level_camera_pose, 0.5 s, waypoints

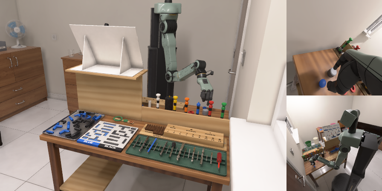R 447 572 1423, -1 100 -1, 18 -1 -98, 28, tips 19 23 148, 19 89 150, 8 52 89, -13 48 79. Base. Camera 642, 1 35 94, 100 -2 0
R612643606499600499518499402028t500500500i500500500m500500500r500500500 B500500500

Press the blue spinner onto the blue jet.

R613649611500600500518500402029t500499500
